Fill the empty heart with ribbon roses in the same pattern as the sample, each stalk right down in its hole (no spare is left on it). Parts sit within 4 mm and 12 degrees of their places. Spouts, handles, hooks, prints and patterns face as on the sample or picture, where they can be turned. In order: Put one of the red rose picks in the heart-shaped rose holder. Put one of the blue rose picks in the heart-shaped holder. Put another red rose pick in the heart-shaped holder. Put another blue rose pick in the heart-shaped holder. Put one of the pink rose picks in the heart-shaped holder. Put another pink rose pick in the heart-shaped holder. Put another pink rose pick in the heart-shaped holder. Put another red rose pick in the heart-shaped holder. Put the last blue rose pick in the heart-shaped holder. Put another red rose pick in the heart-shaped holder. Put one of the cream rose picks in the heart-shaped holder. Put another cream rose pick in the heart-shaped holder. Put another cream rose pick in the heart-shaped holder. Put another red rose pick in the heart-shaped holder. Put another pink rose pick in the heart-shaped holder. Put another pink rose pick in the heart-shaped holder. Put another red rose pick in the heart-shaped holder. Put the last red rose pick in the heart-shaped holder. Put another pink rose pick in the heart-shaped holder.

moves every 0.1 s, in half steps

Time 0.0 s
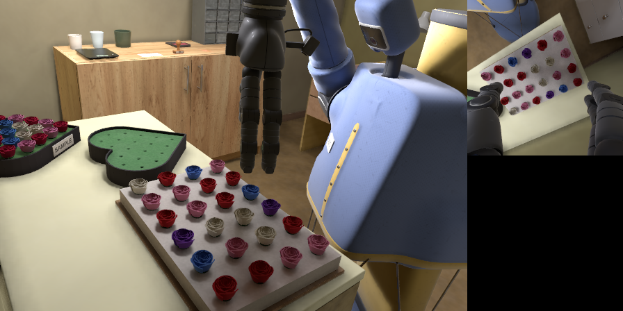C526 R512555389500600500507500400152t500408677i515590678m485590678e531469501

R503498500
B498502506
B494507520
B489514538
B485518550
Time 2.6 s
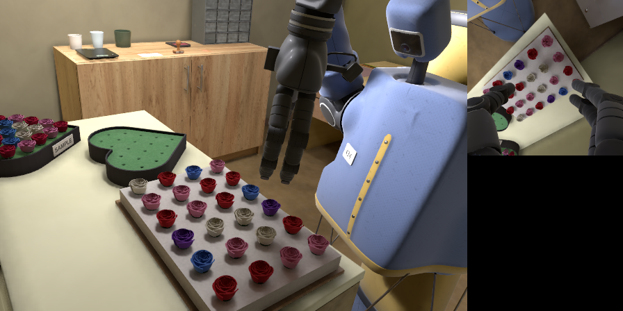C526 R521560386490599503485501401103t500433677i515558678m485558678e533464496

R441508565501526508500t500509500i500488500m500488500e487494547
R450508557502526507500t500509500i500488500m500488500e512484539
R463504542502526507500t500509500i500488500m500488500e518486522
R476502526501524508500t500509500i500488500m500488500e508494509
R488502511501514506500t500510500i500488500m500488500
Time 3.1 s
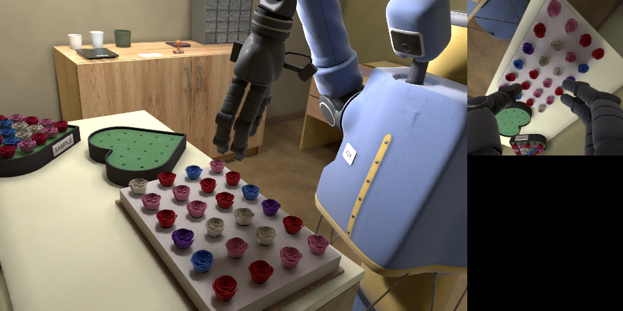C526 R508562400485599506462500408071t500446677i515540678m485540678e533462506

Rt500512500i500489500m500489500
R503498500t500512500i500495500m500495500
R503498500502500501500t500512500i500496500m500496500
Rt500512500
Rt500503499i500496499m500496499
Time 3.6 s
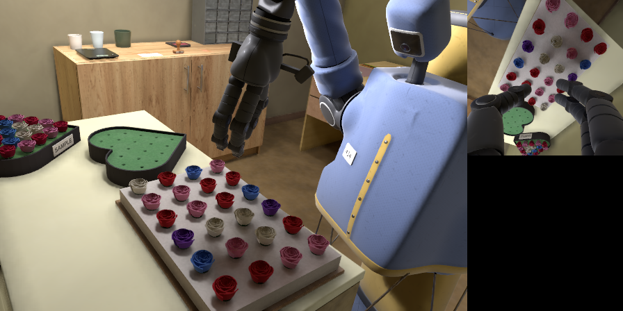C526 R508562401484598507460500408042t500465677i515529678m485529678e533462505

Rt500511497i500490498m500490498
R503498497t500504500i500498500m500498500
R507502488498498496500t500510498i500495499m500495499
R510510475497494495500t500498501i500505501m500505501
R514520455497492495500t500497501i500505501m500505501
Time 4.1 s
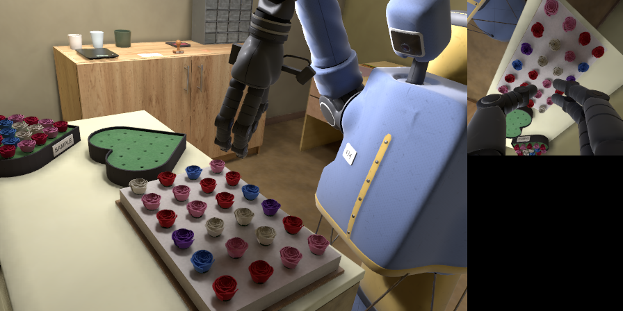C526 R509563398486599505462500408027t500474675i515524677m485524677e531463504

R521532437496492492500
R527542421496492492500e478530438
R529550415495492493500
R531554412495492493500
R528558416495492493500
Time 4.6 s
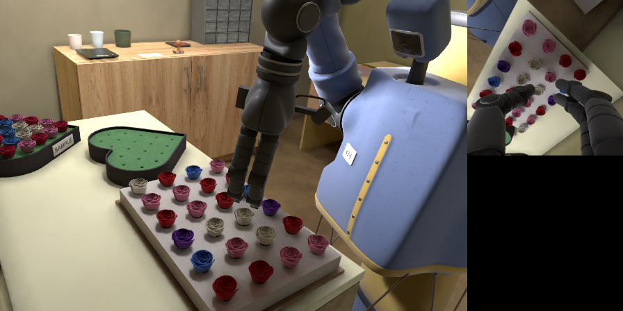C526 R515575377492600502469499405036t500470676i515528678m485528678e525472487

R523562428495492493500e473544439
R519562443495492493500e471542453
R514554465495492493500e465538474
R506540484495494493500
R504518495495496496500
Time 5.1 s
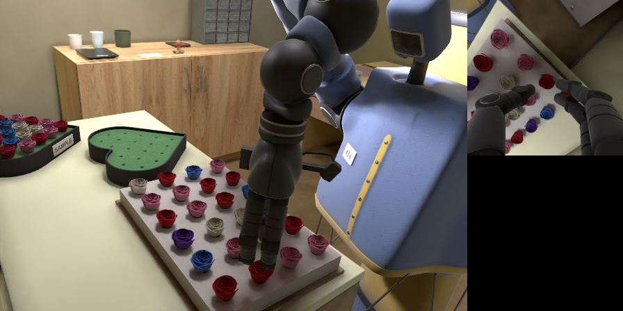C526 R519591364499600499475499403036t500470676i515528678m485528678e518482476

R503504500
hold
hold
hold
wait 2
R503496500
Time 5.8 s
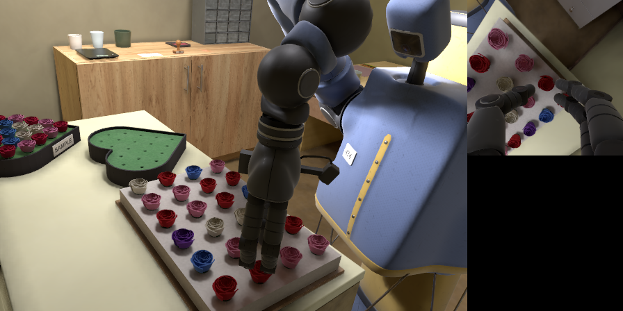C526 R519592364499600498476497403036t500470676i515528678m485528678e517482476

hold
hold
hold
R503514500501500498500
R504530498
R504534498
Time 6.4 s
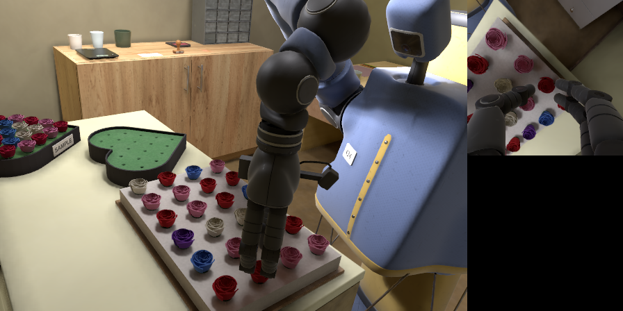C526 R519595364500600498476498403036t500470676i515528678m485528678e515484475

R503526500
R502518501
R502512501
R503506500
hold
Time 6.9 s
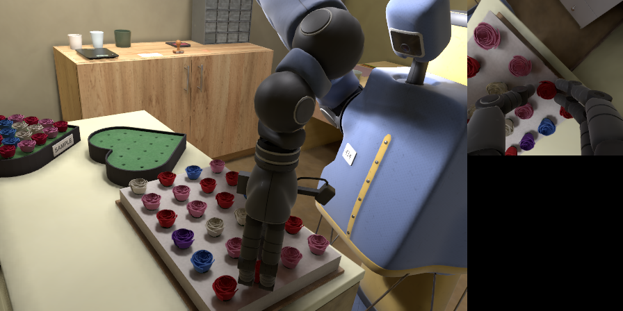C526 R519600364500600498476498403036t500470676i515528678m485528678e513487474

hold
hold
R500498500t500504500i500495500m500495500
Re505498497
Rt500504500i500495500m500495500
Rt500501500i500499500m500499500
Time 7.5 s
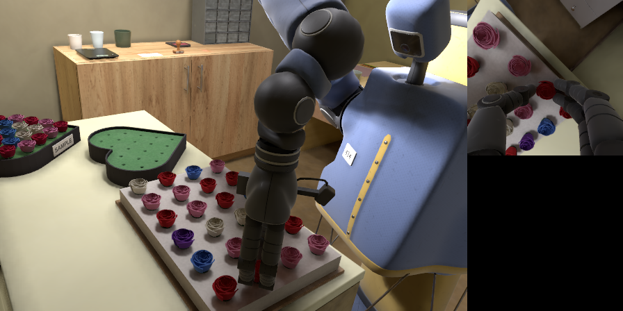C526 R519600364500600498476498403031t500472677i515525678m485525678e514486474

Rt500503499i500498499m500498499
Rt500506498i500496498m500495498
Rt500508497i500494498m500494498
hold
R503492500
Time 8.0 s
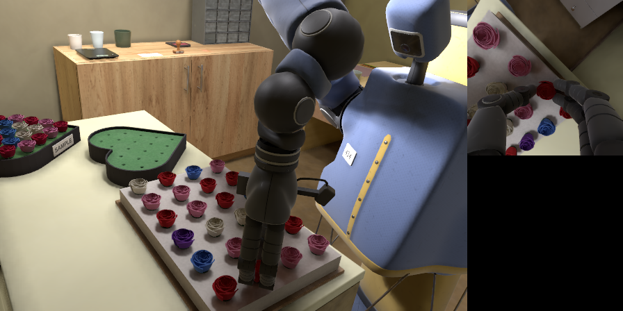C526 R519600364500600498476498403029t500473676i515524678m485525678e514486474

R503482500t500507498m500494498
R502468501
R502456501
R496442507
R488432518e524468525
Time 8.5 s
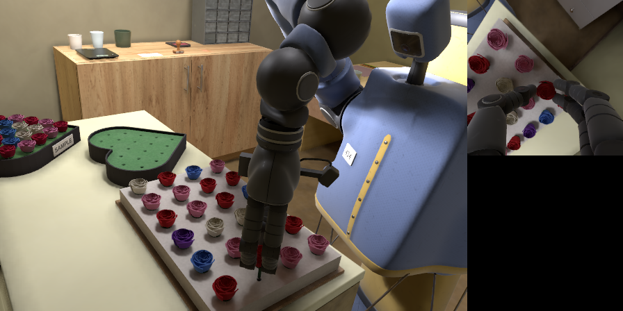C526 R519591364500600498476498403029t500473676i515524678m485525678e517482477

R472432537e518466541
R457440558e504470558
R445460573e490478569
R439476580e481486573
R438490581e478492570
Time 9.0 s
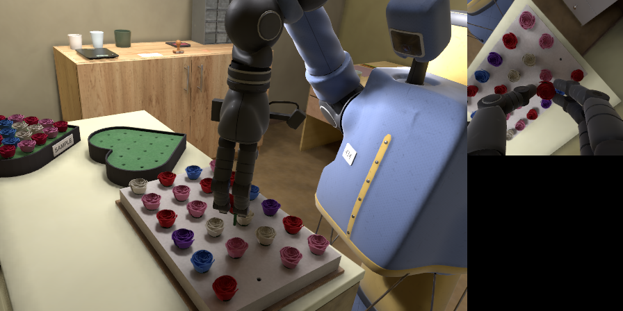C526 R507578380500600498476498403029t500473676i515524678m485525678e517475494

R438496584503500500500
R440496582
R438496581e485496568
R438496581e489496566
R438498581e489498566
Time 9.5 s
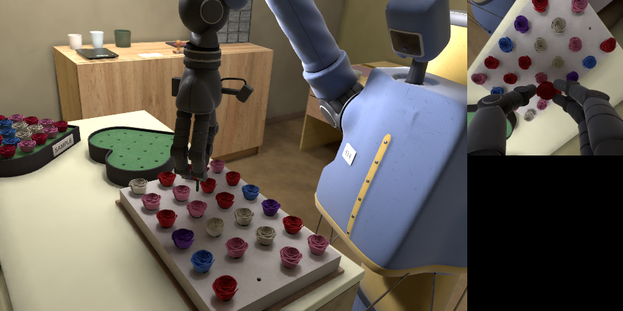C526 R489577403501600498476498403029t500473676i515524678m485525678e512474515

R438498581e491500565
R438498581e493502562
R438498581e494502560
R438496581e496502559
R438496581e498502556
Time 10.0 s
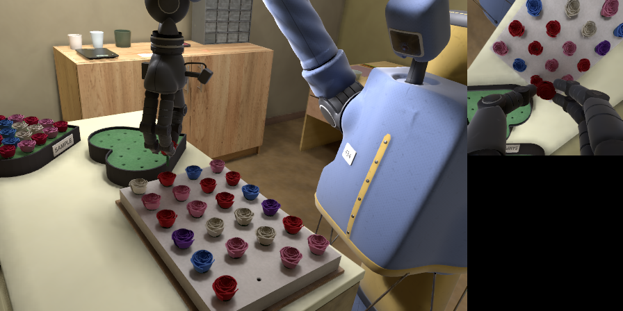C526 R472578426501600498476498403029t500473676i515524678m485525678e510474533

R438498581502498501500e499504551
R438498581e499504551
R438496581e500504547
R438496581e500506544
R440496582e500506541
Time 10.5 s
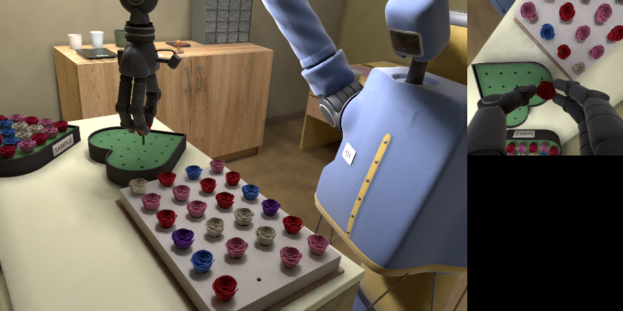C526 R454578449501600498477498403029t500473676i515524678m485525678e510475548

R440496582e498510540
R438496581e480526546
R438498581e477528543
R438498581503500503500
R439498580
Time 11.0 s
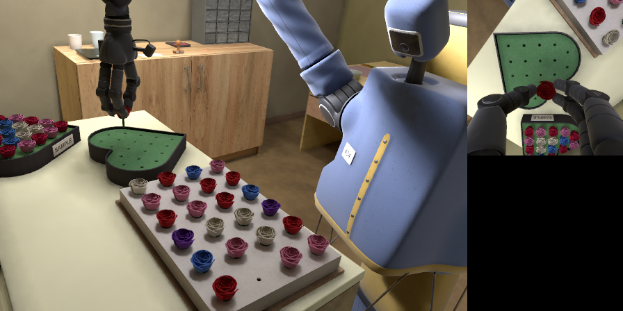C526 R437578472501600498477498403029t500473676i515524678m485525678e507480560

R439500580e497510523
R442508577e495512522
R448518569e489518520
R462526552e486520517
R477528531
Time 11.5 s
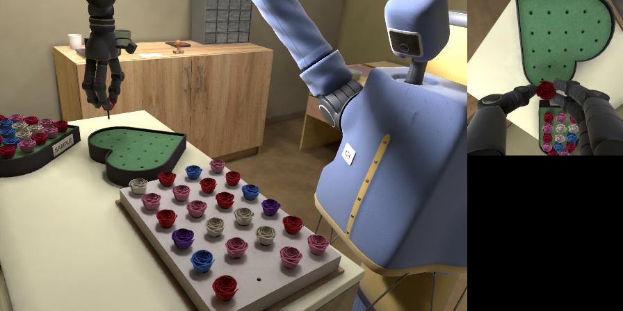C526 R422582492501600498478498403029t500473676i515524678m485525678e506484567

R491520514
hold
hold
R503496497
hold
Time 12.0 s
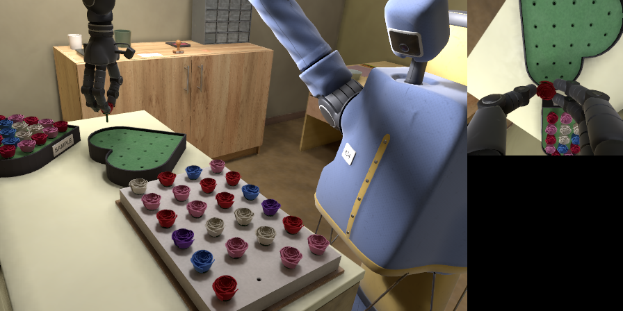C526 R421585494500600499477499403029t500473676i515524678m485525678e505485568

hold
hold
R503496497
hold
R503496497
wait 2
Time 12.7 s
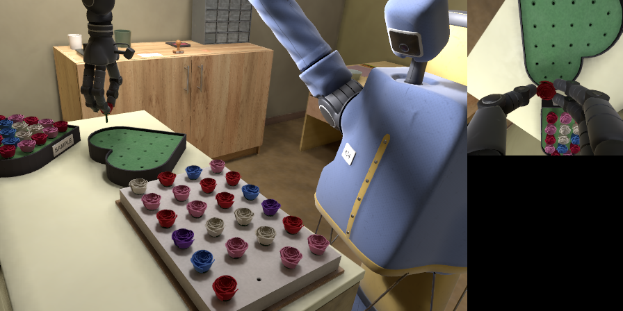C526 R421585493500600499477499403029t500473676i515524678m485525678e505485568

R505516497
R507534495498498499500
R505538497
R503528500
R503524500
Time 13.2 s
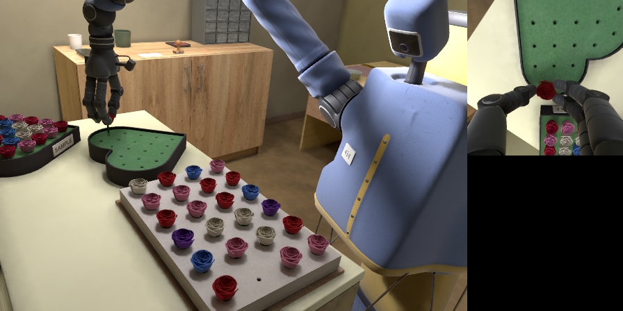C526 R421593493501600498478498402029t500473676i515524678m485525678e502489570

R503522500e480524515
R503524500e473534520
R501526498e477532515
R501522498e484522507
R504512498
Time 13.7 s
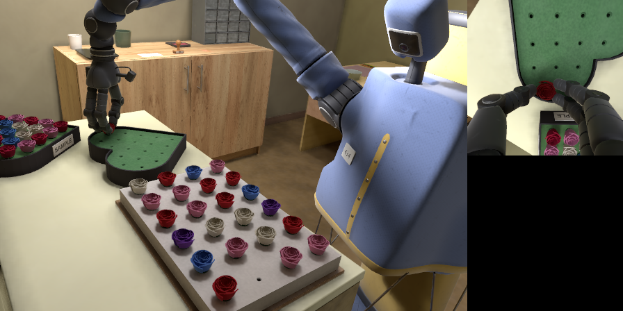C526 R421600493501600498478498402029t500473676i515524678m485525678e497495573

R504506498
hold
hold
hold
Rt500504499i500497499m500497499
R501496498t500501500i500499500m500499500
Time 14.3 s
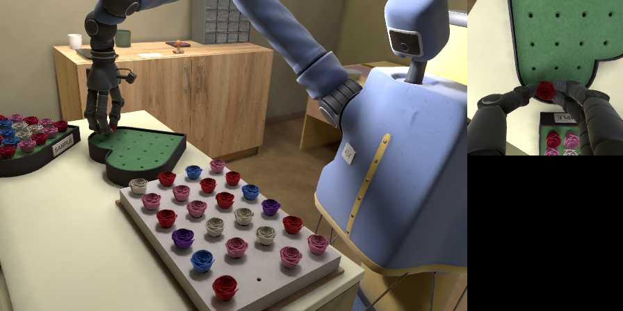C526 R421601493501600498478498402029t500473676i515524678m485525678e497495574

Rt500498500i500502500m500501500
Rt500498500i500502500m500502500
R503496500i500502500
hold
R503492500i500502500m500501500
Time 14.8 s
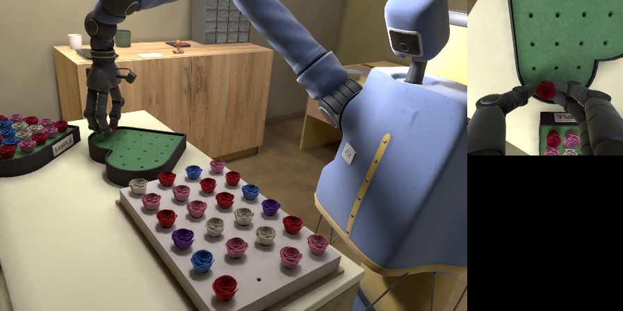C526 R421601493501600498478498402034t500471676i515527678m485527678e497495574

R501484498m500501500
R503472497m500501500
R504460498t500499500i500501500m500501500
R513452490
R529448477m500501500e519476487
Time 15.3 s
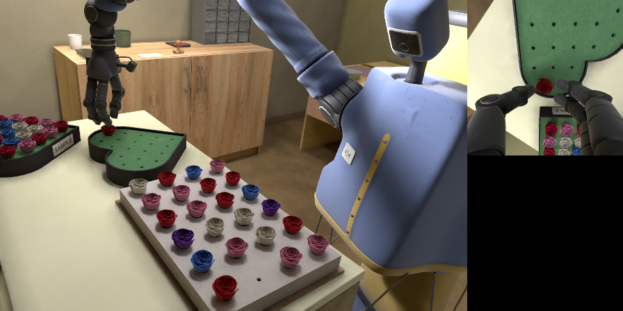C526 R423592492501600498478498402036t500470676i515528678m485528678e499492573

R550454461500498500500e521474487
R569466445500496500500
R578480437500496500500
R581492437500496500500
R582498435e501492486
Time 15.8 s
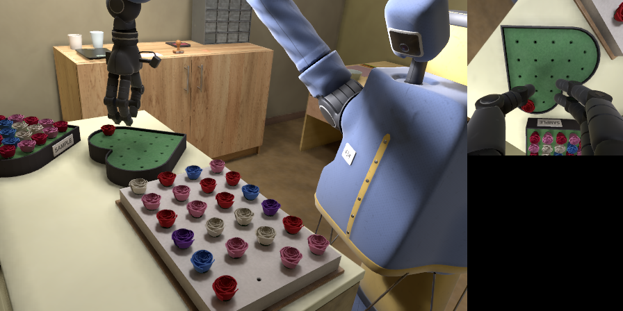C526 R441586477500600498481498402036t500470676i515529678m485529678e504487570

R580498434500498497500e501490480
R580498434500496497500e499494479
R582498435498496499500e497496479
R583498434e495496478
R583498434498498499500e494496472
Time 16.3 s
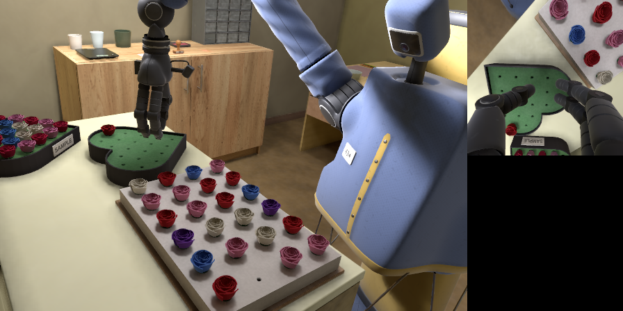C526 R463586459500600498484498401036t500470676i515529678m485529678e505483563

R580502434498496499500e494498469
R580502434498496499500e492498465
R577508439500496497500e490500465
R569516445e487504466
R553522458498498499500e485510474
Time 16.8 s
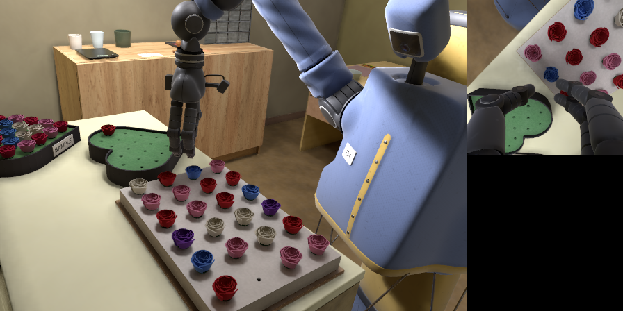C526 R483589443500600499487499401037t500470676i515529678m485529678e504481552

R533524473498496499500e483512486
R517520488
R507508495
hold
hold
hold
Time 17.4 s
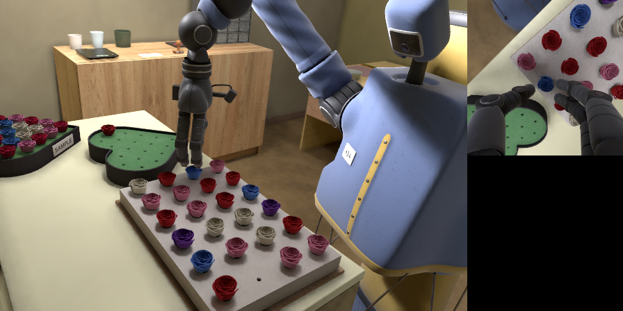C526 R486592441501600498488498401037t500470676i515529678m485529678e502483550

R503512500
R503526500
R501530498
R503526497
R504520498
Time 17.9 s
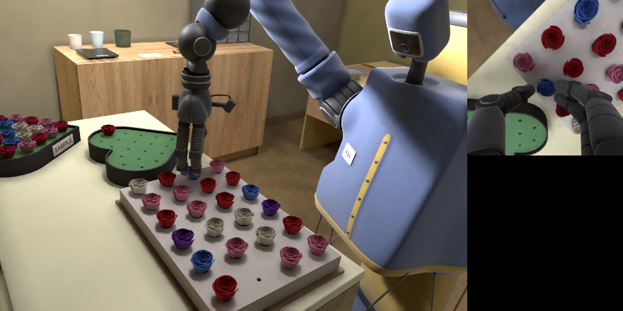C526 R486598440501600498488498401037t500470676i515529678m485529678e498486549

R503512500
R501504498
R501500498
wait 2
Rt500505500i500495500m500495500
hold
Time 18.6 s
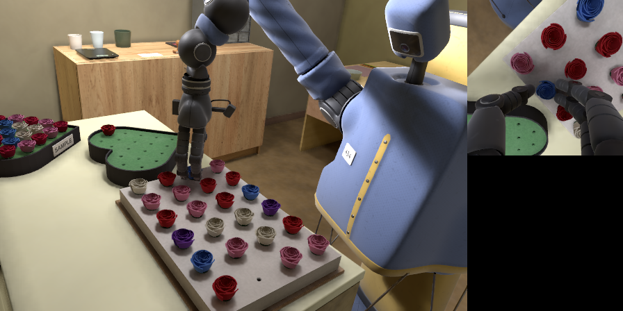C526 R486600440501600498488498401035t500471676i515528678m485528678e497487549

Ri500495500
Rt500501500i500499500m500499500
Rt500503499i500498499m500498499
Rt500507498i500496499m500496499
Rt500508497i500494498m500494498
hold
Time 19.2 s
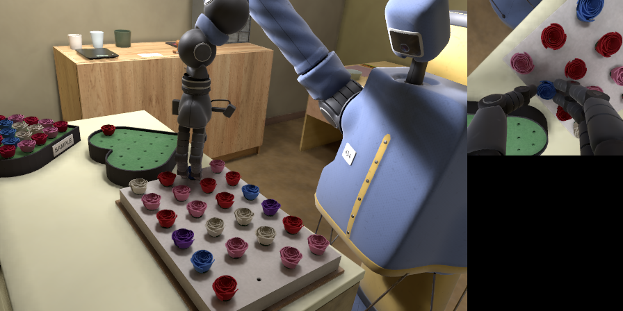C526 R486600440501600498488498401029t500474676i515525678m485525678e497487549

R503492500t500507498i500494498m500493498
R503482500e509492505
R501468498e516486506
R503454497m500494499e518482507
R496444505500498500500e521480512
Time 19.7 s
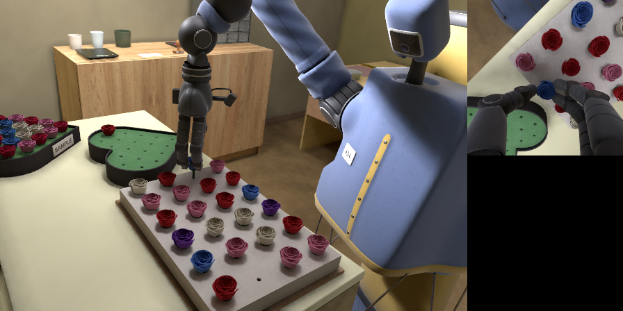C526 R486593441501600498488498401028t500474676i515525678m485525678e501484550

R480438518500496500500e526480522
R459442534500496500500e525484529
R439456548502496501500e519492534
R427472557502496501500e512498536
R423486561502494501500e505504535
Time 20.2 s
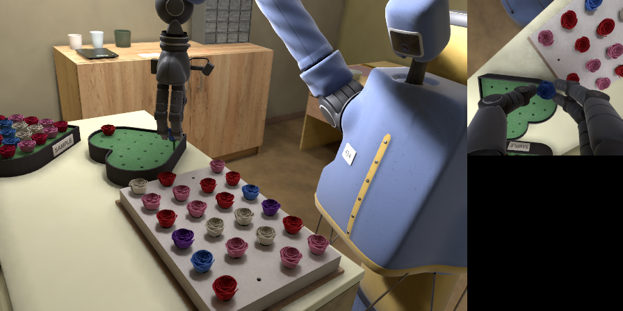C526 R471581453501600497493497400028t500474676i515525678m485525678e507480558

R424492564502494501500e502508533
R424496564502496501500e500508528
R422498563502496501500e498508524
R422498563502494501500e498508519
R422500563502494501500e497510516
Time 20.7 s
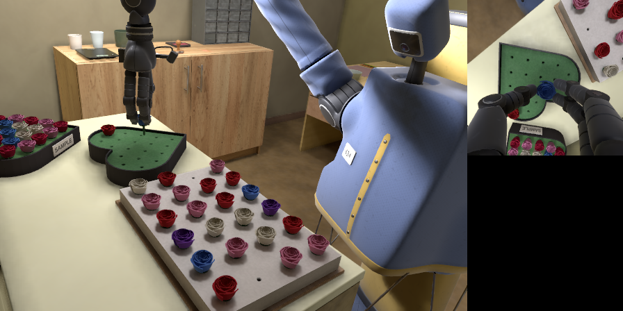C526 R449581470502600497498497400028t500474676i515525678m485525678e507482566

R422500563502496504500e494510513
R426504561502496504500e491510511
R434510555502494501500e488512505
R448516540502494501500
R467520524503496503500
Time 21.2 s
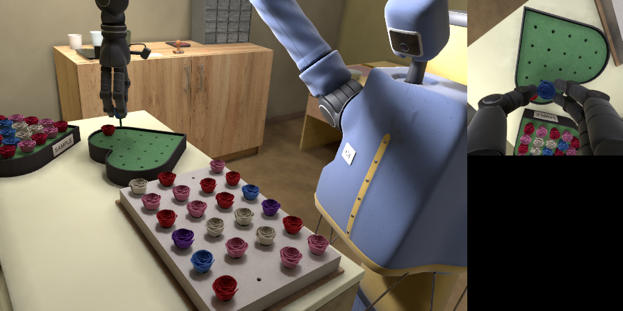C526 R431584485502600497503497400028t500474676i515525678m485525678e505485569

R484514513502496504500
R497504503500498503500
hold
hold
hold
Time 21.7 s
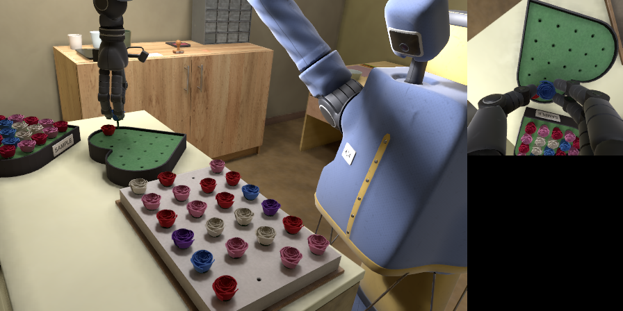C526 R430586486501600498504498400028t500474676i515525678m485525678e504486570

R501514498
R500530500
R500532500
R501526498
R503522497
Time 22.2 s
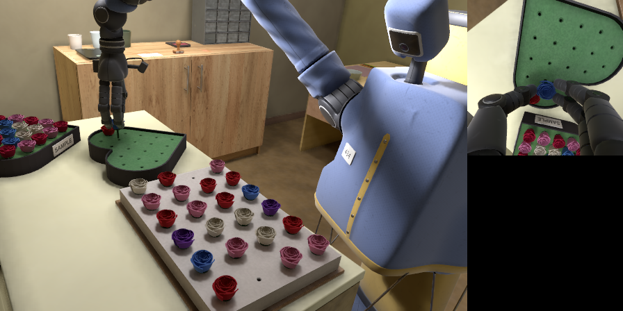C526 R430593486501600498504498400028t500474676i515525678m485525678e501489571

R504522498e492510501
R503524500
R503524500
R503522500
R501516498
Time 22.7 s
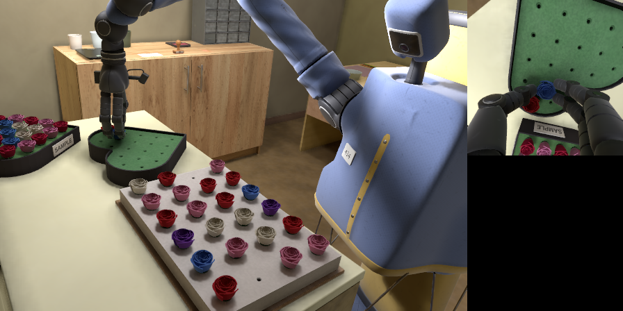C526 R430600486501600498504498400028t500474676i515525678m485525678e499492572

R503506497
hold
R503498500
hold
Rt500506498i500496499m500495498
Rt500502500i500499500m500498500
Rt500499500i500501500m500501500
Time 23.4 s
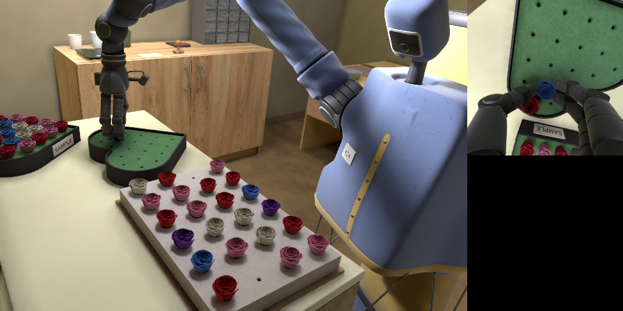C526 R430601486501600498504498400029t500473677i515525678m485525678e499493573

Rt500498500i500502500m500502500
Rt500497500i500502500m500503500
Rt500498500i500502500m500502500
R501494498t500499500m500502500
R501488498
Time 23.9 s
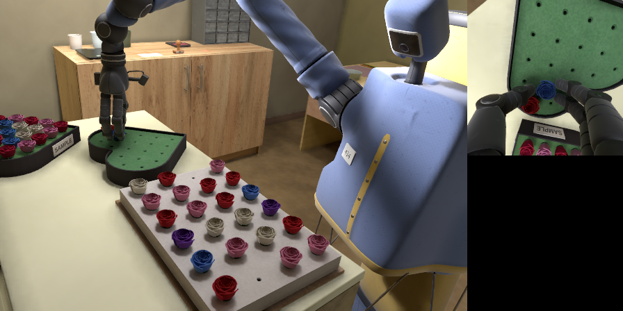C526 R430600486501600498504498400035t500470677i515528678m485528678e499493572

R504478498i500501500
R504466498
R504456495
R515452481502496501500e514476480
R532452461502492501500e516472472
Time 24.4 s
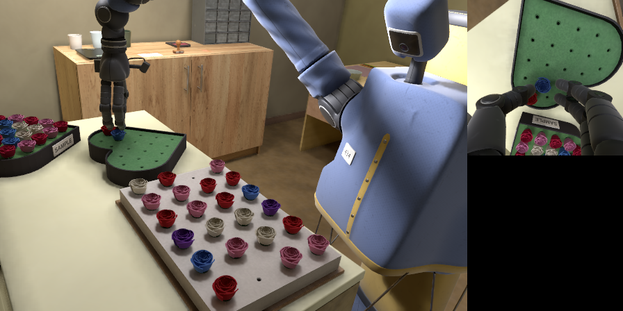C526 R432591483500600498506498400036t500470677i515528678m485529678e502489571

R547462440500490500500t500499500e510478466
R557478428500490500500e504486464
R561490420500490500500e498490462
R562496422500488497500e493492461
R561496423500488497500e493494461
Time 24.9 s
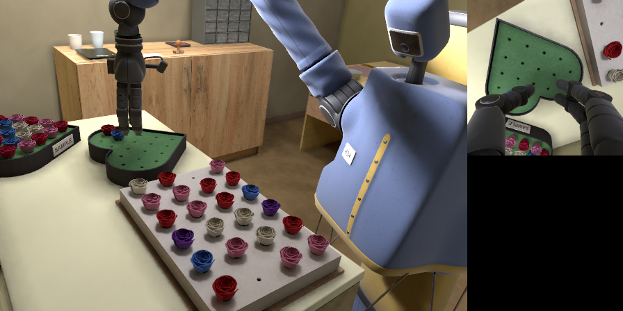C526 R447587464501600499516498401037t500470677i515528678m485529678e504483560

R562498422498490499500e493496461
R562498422498490499500
R562498422500490500500
R562502422500490500500
R561504423498490499500e494498454
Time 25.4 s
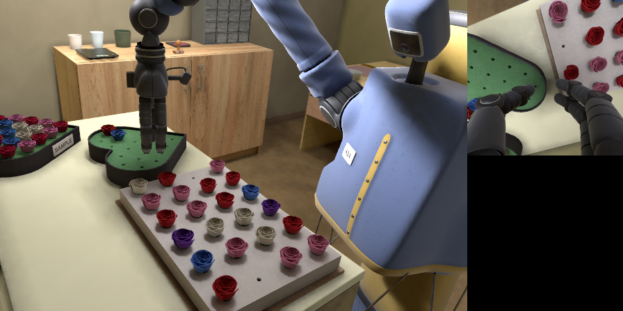C526 R463587442501600499526499403037t500470677i515528678m485529678e503481547

R554510431498490499500e494500456
R546516442498490499500e489506463
R533522460498490499500
R519522477498490499500
hold
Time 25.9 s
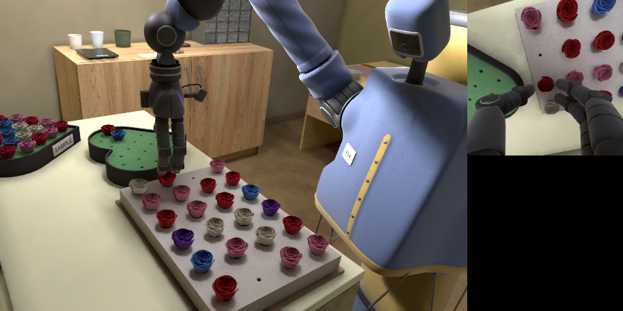C526 R472592431502600499534498406037t500470677i515528678m485529678e501482537

R504500498
hold
hold
R501512498499498502500
R503524500
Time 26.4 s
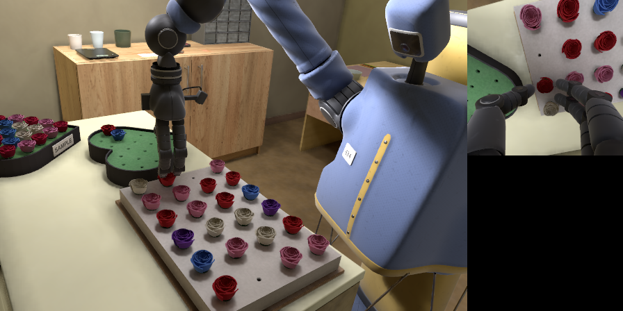C526 R472594431501600498535498406037t500470677i515528678m485529678e500482538

R503528500
R504526498
R504520498
R501512498
R501504498
